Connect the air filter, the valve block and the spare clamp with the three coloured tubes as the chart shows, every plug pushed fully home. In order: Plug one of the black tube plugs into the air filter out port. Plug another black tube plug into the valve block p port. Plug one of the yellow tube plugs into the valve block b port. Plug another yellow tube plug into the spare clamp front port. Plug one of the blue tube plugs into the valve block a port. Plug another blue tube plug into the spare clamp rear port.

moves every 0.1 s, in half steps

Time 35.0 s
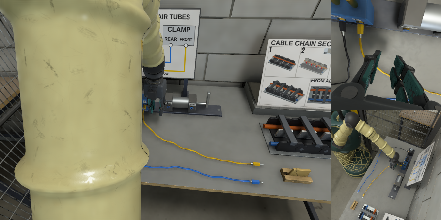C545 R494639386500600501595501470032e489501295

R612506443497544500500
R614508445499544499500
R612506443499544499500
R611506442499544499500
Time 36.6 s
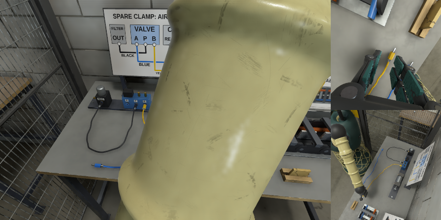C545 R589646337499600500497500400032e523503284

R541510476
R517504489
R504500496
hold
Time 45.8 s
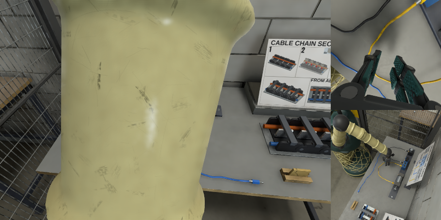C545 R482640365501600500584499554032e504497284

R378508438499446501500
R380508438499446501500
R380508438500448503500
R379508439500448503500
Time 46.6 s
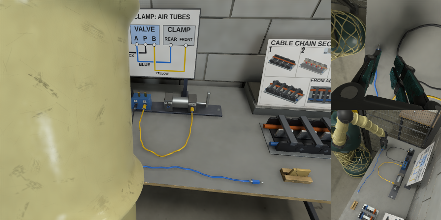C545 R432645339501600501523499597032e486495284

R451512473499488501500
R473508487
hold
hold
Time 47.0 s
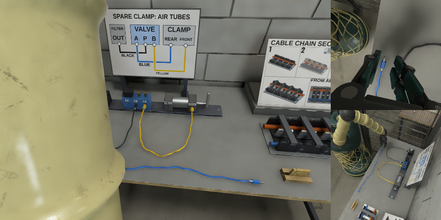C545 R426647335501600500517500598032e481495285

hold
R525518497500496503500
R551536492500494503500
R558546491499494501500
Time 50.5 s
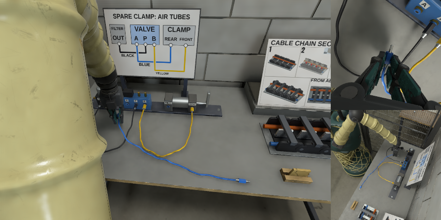C545 R449644382500600500600500509014e472502297

R516520577500546500500
R513528571501530499500
R508530554501514499500
R504524535
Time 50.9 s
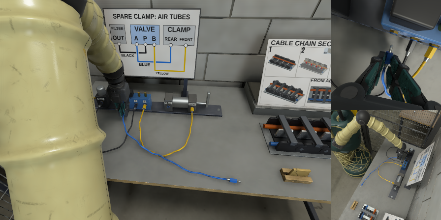C545 R452650396500600499599500489014e467511308

R501514516
hold
hold
hold
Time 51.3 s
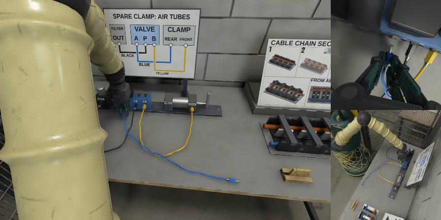C545 R452651397500600500599500489014e467513310

hold
R497500503500502500500
R496498507
R494498508
R496500510
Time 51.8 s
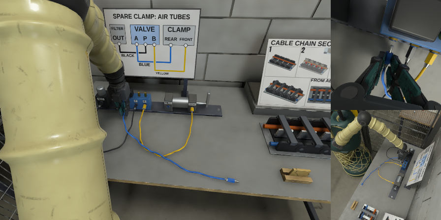C545 R451651399500600500599500489014e466513310

R498500510
R500500511
R500500511
R501500510
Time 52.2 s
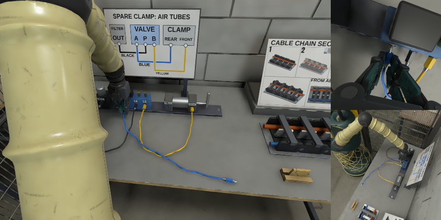C545 R451651401500600500599500489014e466514312

R503498511
R501498513
R501498513
R501498513
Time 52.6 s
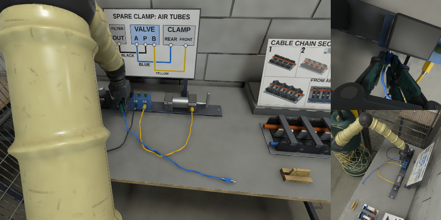C545 R451651403500600499599500489014e466516313

R501498513
R501498516
R503498517
R503498517
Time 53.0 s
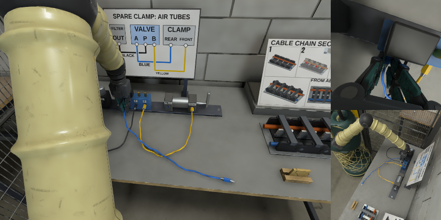C545 R451651404500600499599500489014e466517314

hold
hold
R500498503
R500498494
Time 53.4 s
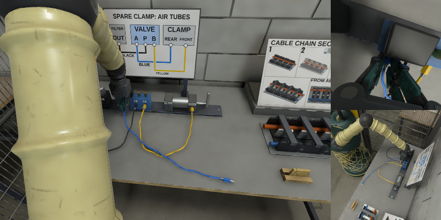C545 R451651404500600499599500489014e466517314

hold
R500498494
hold
hold
R500498497500500500518
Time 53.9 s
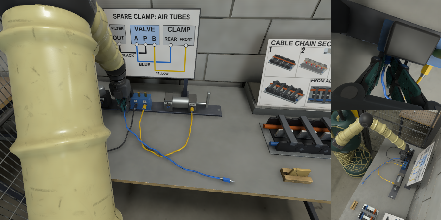C545 R451651404500600500599500489014e466516313

R500498500
R500496500
R499490499
R502466484
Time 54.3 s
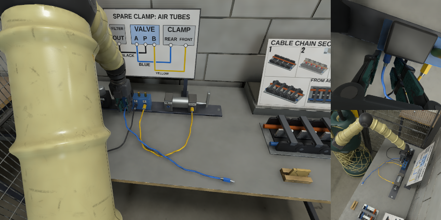C545 R451650404500600500599500489032e466516313

R509440466500502500500
R537436444500508500500
R569454427500516500500
R591480422499532501500
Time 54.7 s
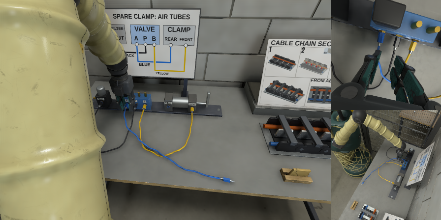C545 R459639393500600501598500482032e470505300

R600498422499544501500
R600506425499548499500
R601506426499550499500
R603506425499550499500
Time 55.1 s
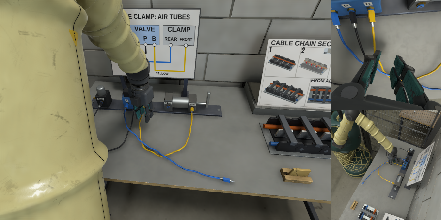C545 R481639377500600501586501450032e475498290

R604508423497550500500
R604508423499550499500
R603506425499550499500
R603506425499550499500
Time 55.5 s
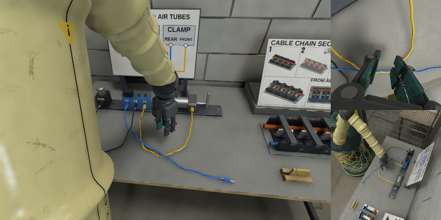C545 R503640360499600501562501421032e480494283

R603506425499550499500
R603506425499550499500
R603506425499550499500
R603506425499550499500
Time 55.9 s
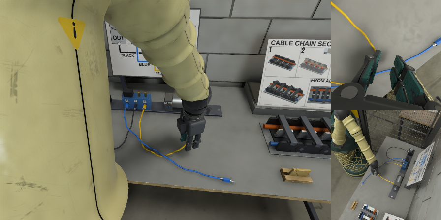C545 R525642343499600501528501404032e486492278

R606506425499550499500
R604508423499550499500
R603510425497548497500
R593512432497546497500
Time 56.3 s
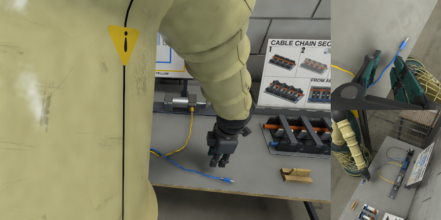C545 R547644327499600501491501400032e494491276

R581514440499540499500
R561514454499524499500
R541510468
R519504485
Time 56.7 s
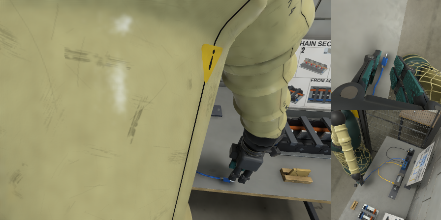C545 R561647317498600500472500404032e502493276

R504500496
hold
hold
R477518508500498497500
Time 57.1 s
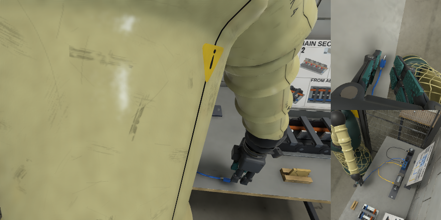C545 R562647316499600500473500404032e502493276

R455536514500496497500
R448544515499496499500
R457546511500496500500
R476540507
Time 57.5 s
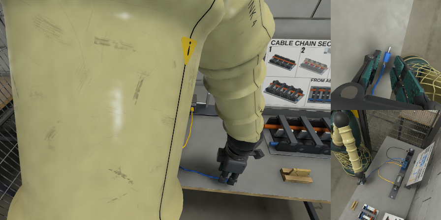C545 R552656319501600500476500403032e501495283

R492532500
R499522499
R500514500
R500508500
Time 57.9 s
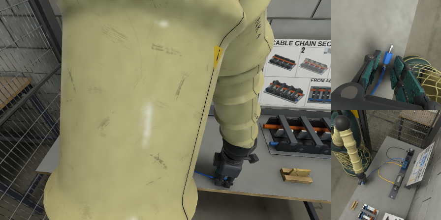C545 R551661319500600500476500403032e505498285

R500506500
hold
hold
R499504499500500500468
hold
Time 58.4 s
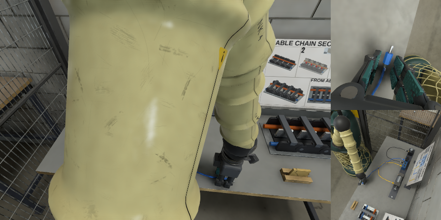C545 R551662319500600500476500403032e506498286

hold
R500502503
R500502503
hold
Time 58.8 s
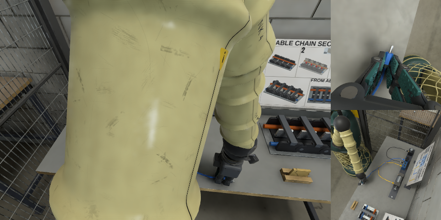C545 R551662319500600500476500403014e506498286

hold
hold
R494466508501496499500
R487432518501488499500
R466418536499466499500
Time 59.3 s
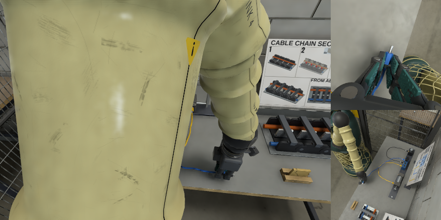C545 R549653322501600501483501401014e500495282

R448430559499444499500e459476461
R440458579499432501500e483488477
R434482587499430501500e501500499
R428494590500430500500e510506513
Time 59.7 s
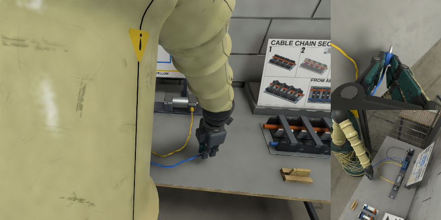C545 R536644339502600499533499406014e493492278

R427496591501430501500e514510520
R428498590500430503500e517514523
R428498590500430503500e521516527
R428498590501432501500e521518530
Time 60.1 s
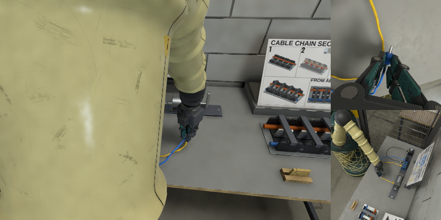C545 R521644358501600499576499435014e495495283

R428498590501432501500
R428502590500430500500
R435506591500434500500
R448520593501450501500
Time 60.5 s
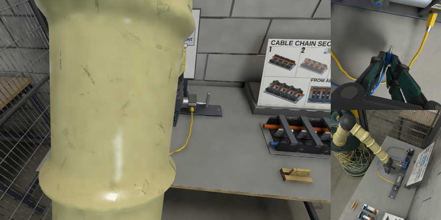C545 R506644378502600499598498479014e498501293

R465530587501468501500
R484534566501486501500
R495530544501496501500
R500516520
